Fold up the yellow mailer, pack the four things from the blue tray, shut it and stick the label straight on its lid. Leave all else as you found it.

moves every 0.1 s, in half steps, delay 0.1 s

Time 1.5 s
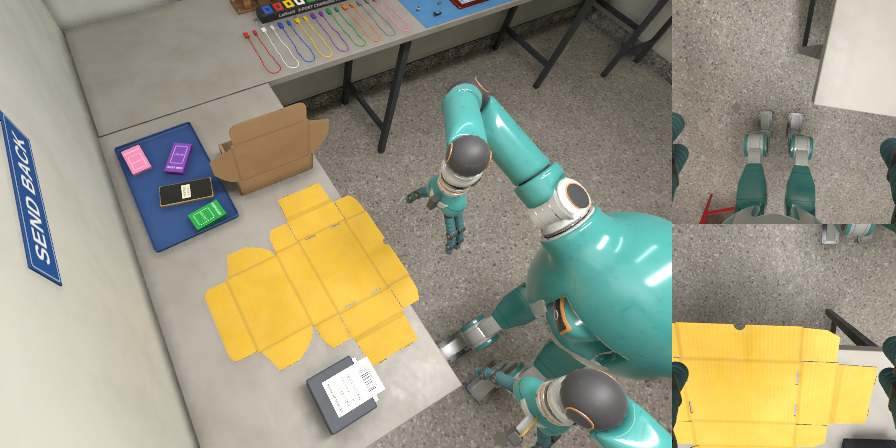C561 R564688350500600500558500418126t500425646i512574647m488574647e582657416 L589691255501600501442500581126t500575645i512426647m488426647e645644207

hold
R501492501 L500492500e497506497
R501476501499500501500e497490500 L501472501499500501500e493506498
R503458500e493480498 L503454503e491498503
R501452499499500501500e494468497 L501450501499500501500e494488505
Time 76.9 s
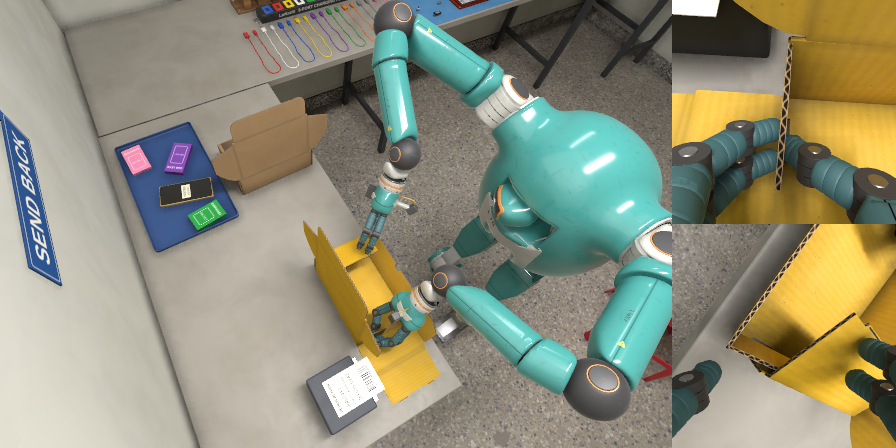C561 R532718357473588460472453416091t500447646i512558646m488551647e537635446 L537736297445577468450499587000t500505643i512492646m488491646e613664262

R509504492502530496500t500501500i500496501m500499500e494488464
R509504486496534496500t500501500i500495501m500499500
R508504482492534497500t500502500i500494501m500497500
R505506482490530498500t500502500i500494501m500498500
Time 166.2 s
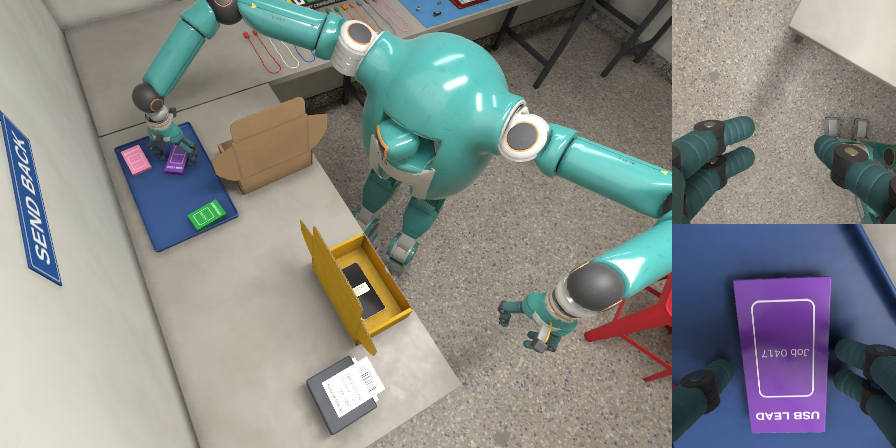C561 R391735426499600500600501494068t500457646i512542647m488542646e439643471 L604694292497600496419500559040t500529645i512472647m488472646e668641334

R500502500t500512500i500488500m500488500
Rt500501500i500499500m500499500
Rt500504499i500497500m500498500
Rt500505498i500497499m500497499
R500500500t500506499i500495499m500495499
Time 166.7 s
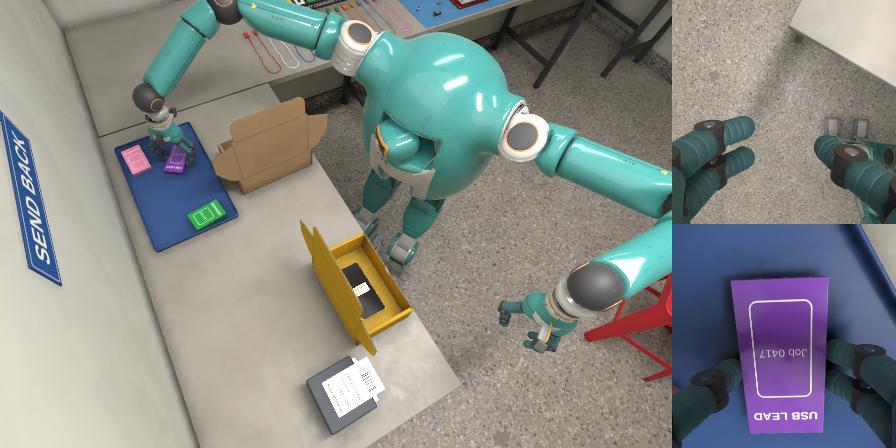C561 R391736426499600500600501494053t500465646i512535647m488535647e439643471 L604694292497600496419500559040t500529645i512472647m488472646e668641334

Ri500495499m500495499
hold
hold
R500466497
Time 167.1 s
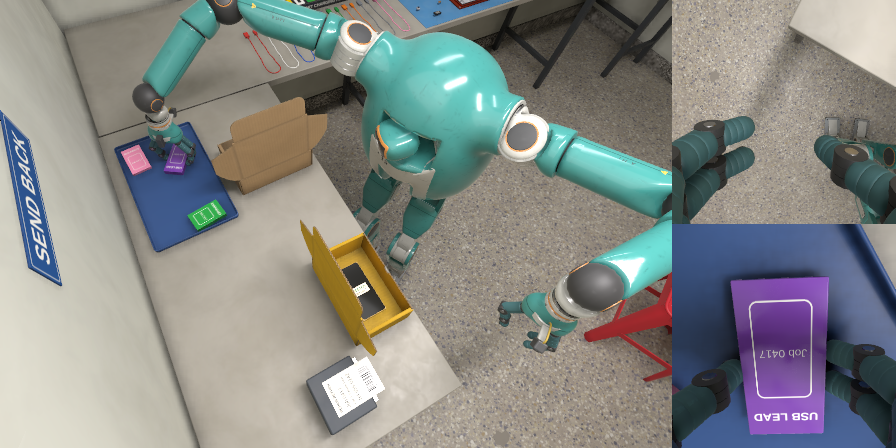C561 R391736426499600500600501494051t500465645i512534646m488534646e439643471 L604694292497600496419500559040t500529645i512472647m488472646e668641334

R500434492500502500500
R505420473500508500500
R510424452500514500500
R516438430500516500500e500476462
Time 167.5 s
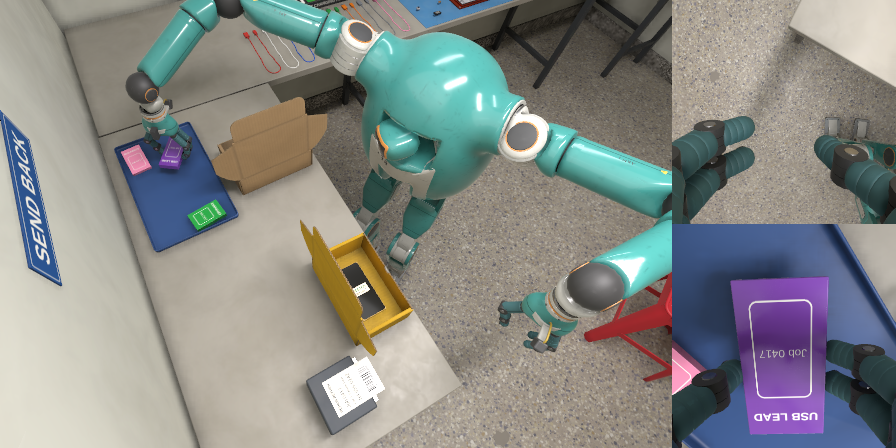C561 R392722422499600500600501491051t500465645i512534646m488533646e440638472 L604694292497600496419500559040t500529645i512472647m488472646e668641334

R521456414500516500500e498478442
R526468405500516500500
R527476400500516500500
R531476402500518500500
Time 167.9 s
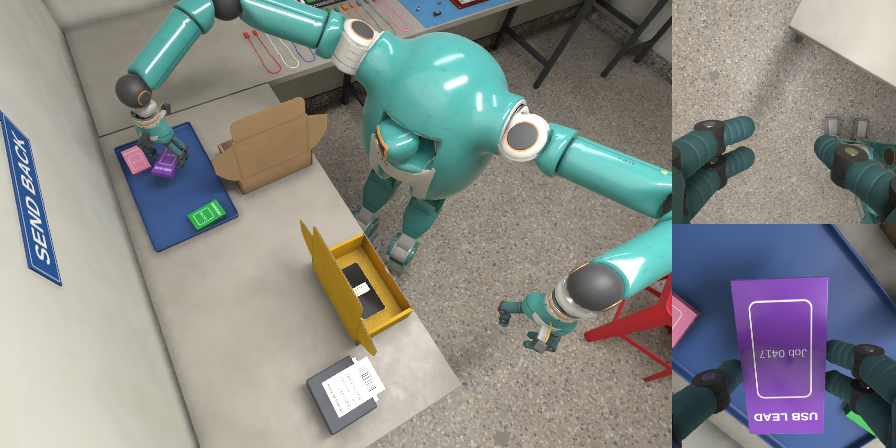C561 R397713403499600500598501479051t500465645i512534646m488533646e440635459 L604694292498600496419500559040t500529645i512472647m488472646e668641334

R537480405500518500500
R547484412499516499500e509490437
R556484420499516499500e514482445
R567484429499516501500
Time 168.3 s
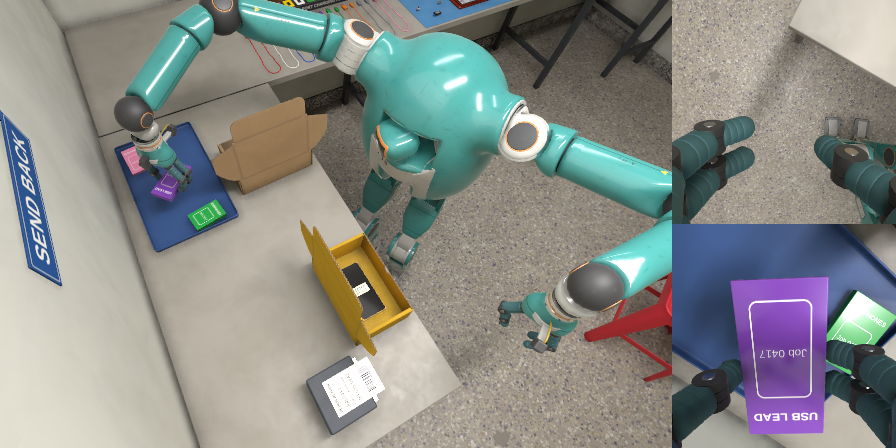C561 R406709383500600500594500466051t500465645i512534646m488533646e442633445 L604694292497600496419500559040t500529645i512472647m488472646e668641334

R576486437499516501500
R582486447499516499500
R591488453499516499500e516474476
R597490463500518500500e519468479
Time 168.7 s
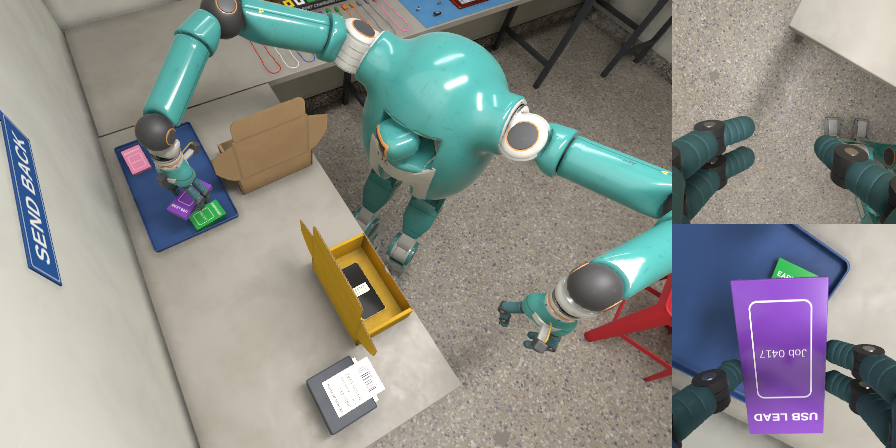C561 R423706371500600500589500455051t500465645i512534646m488533646e445628439 L604694292497600496419500559040t500529645i512472647m488472646e668641334

R601492473500518500500e519468485
R599498486499516499500
R599496495499516499500
R600504507500518497500
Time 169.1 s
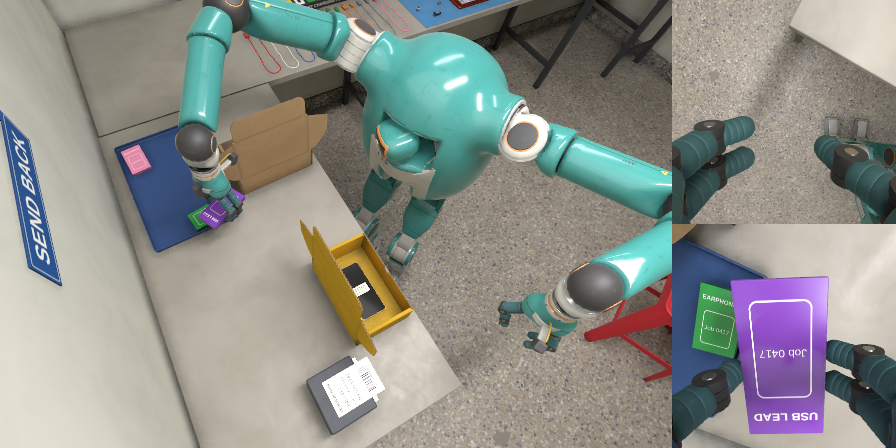C561 R444705366499600500583501444051t500465645i512534646m488533646e449622437 L604694292497600496419500559040t500529645i512472647m488472646e668641334

R601506514499518499500e517470498
R600510524500518500500
R601510531500516500500
R599514533500516497500
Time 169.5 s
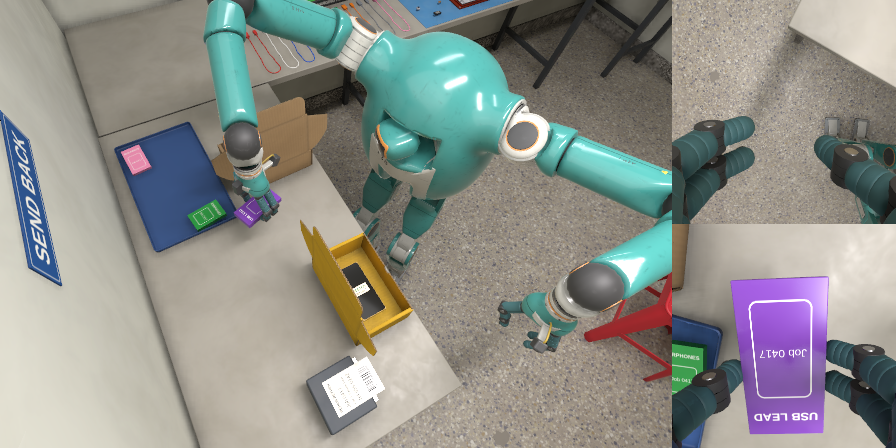C561 R466706370499600500575501434051t500465645i512534646m488533646e452616436 L604694292497600496419500559040t500529645i512472647m488472646e668641334

R597512530500518497500e520478486
R596514520500518497500e528476471
R595514507500516500500e537476454
R589512490500516500500e543480443
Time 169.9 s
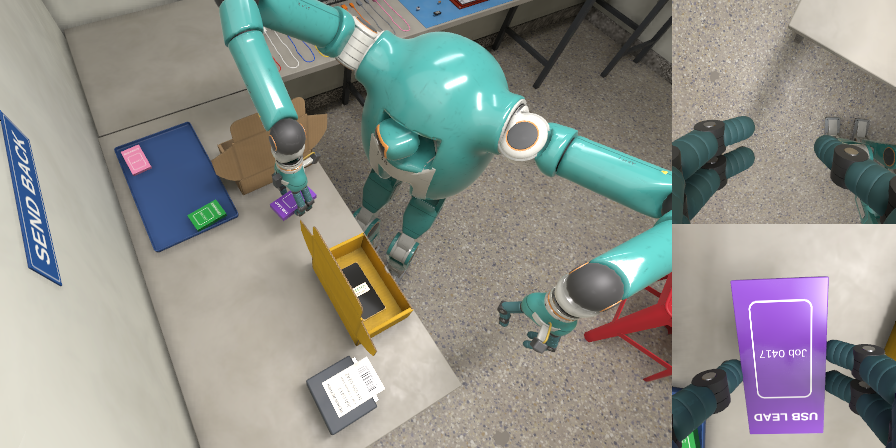C561 R487709376499600500566500425051t500465645i512534646m488533646e459611430 L604694292497600496419500559040t500529645i512472647m488472646e668641334

R586514472500518497500e549492429
R578514449500518497500
R572508430499516499500
R566510419500512500500
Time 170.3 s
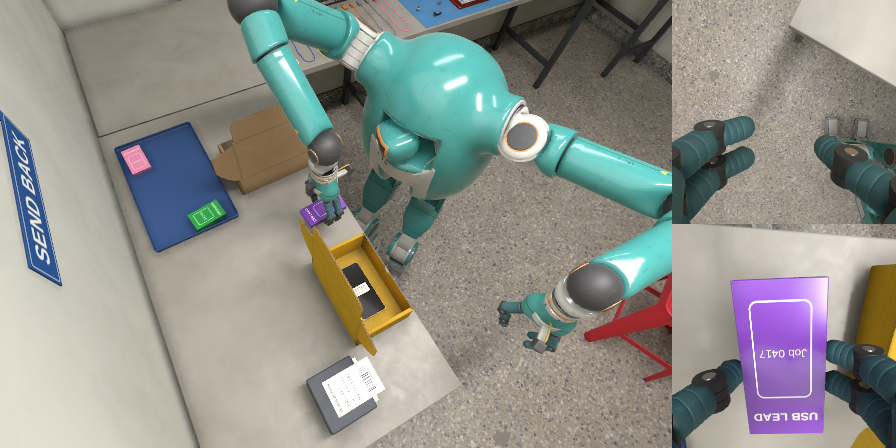C561 R505712368499600500556501417051t500465645i512534646m488533646e470611414 L604694292497600496419500559040t500529645i512472647m488472646e668641334

R559508411500510500500e559522425
R551506408499508499500e559528431
R547502404
R544504404
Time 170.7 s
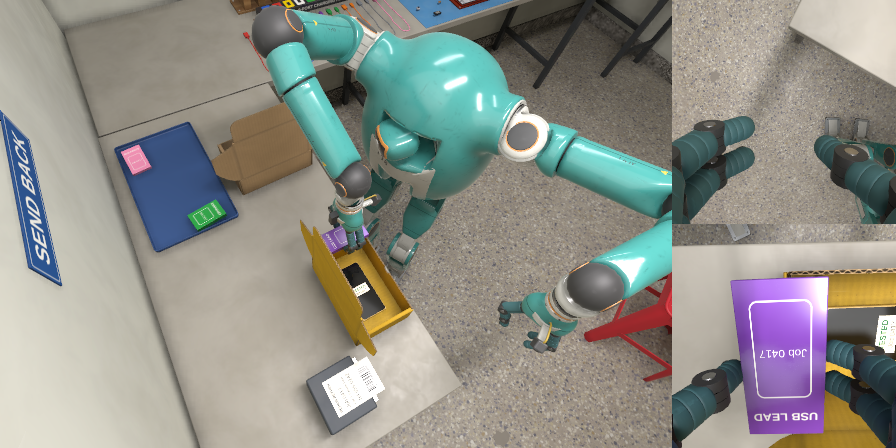C561 R518713349500600501550501413051t500465645i512534646m488533646e482618399 L604694292497600496419500559040t500529645i512472647m488472646e668641334

R538506404
R531520416e552550451
R525538436
R514566462
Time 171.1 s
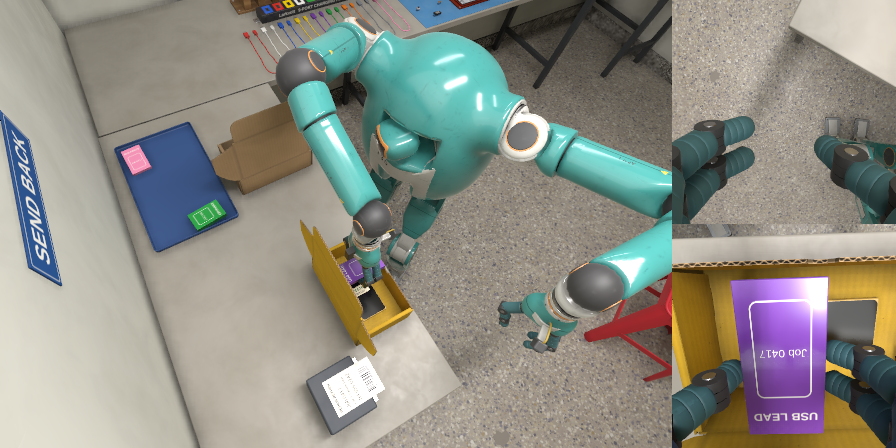C561 R526717330500600501550501413051t500465645i512534646m488533646e493629388 L604694292497600496419500559040t500529645i512472647m488472646e668641334

R503586486
R500574497
R500548500e507524490
R500522500
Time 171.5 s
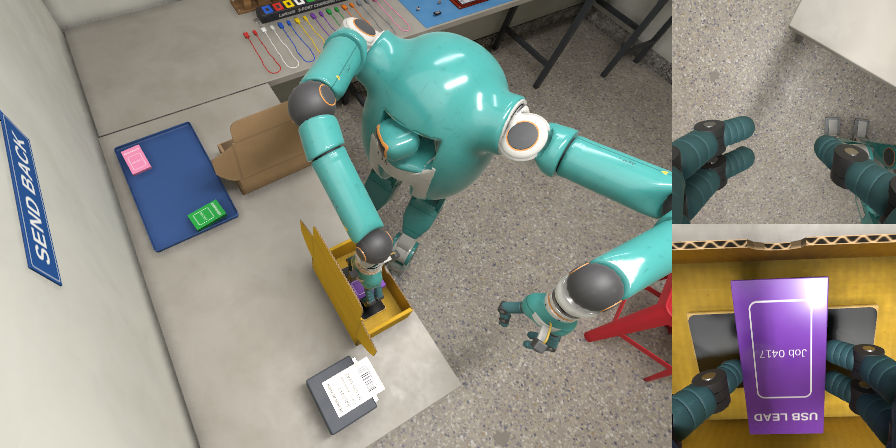C561 R527732327500600500550500413051t500465645i512534646m488533646e495639384 L603694292497600496419500559040t500529645i512472647m488472646e668641334

R500506500
hold
hold
Rt500503500i500498500m500498500
Rt500499500i500499500m500499500
